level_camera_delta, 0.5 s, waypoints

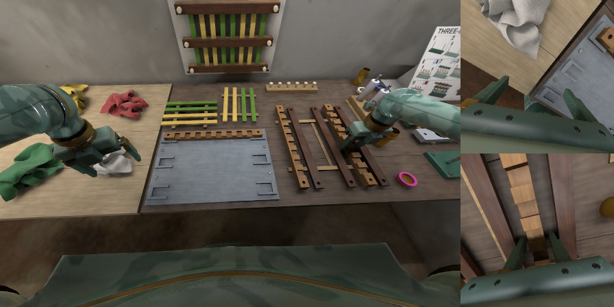R 466 491 346, 1 100 0, 100 -1 4, 47. L -333 392 214, 0 100 0, 91 0 42, 110. Base. Camera 520, 0 84 54, 100 0 0

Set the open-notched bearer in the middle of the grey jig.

R500500500500500500453 L500501500500501500500 B500500500
